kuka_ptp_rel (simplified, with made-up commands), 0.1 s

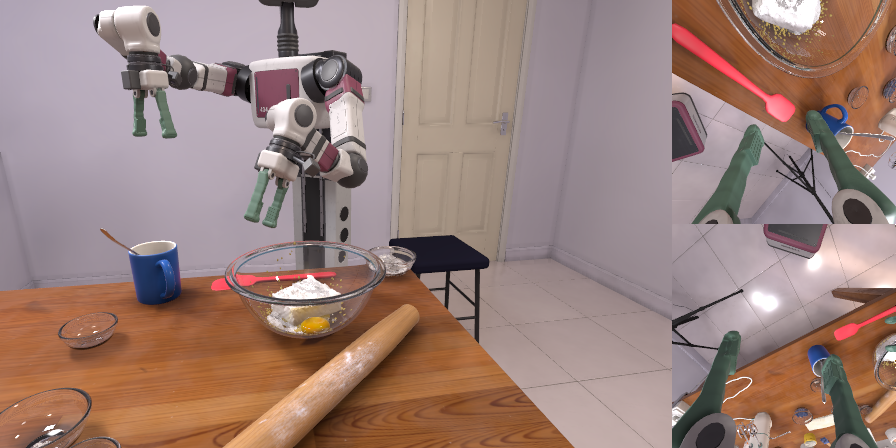R joints 89 -2 31 -163 113 -153, 540 40 288, 0 0 -100, 0 100 0, 100. L joints 21 26 112 29 -103 -60, 503 319 132, 44 -7 -90, 88 23 41, 55. Torso joints 739. Camera 1017 857 328, -79 -55 -28, -57 82 0

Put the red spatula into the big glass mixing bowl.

R: PTP_REL {A1 0.11, A2 -0.02, A3 -0.25, A4 0.01, A5 -0.14, A6 -0.02}
L: PTP_REL {A1 -0.35, A2 1.53, A3 -0.62, A4 2.73, A5 -0.25, A6 3.82}
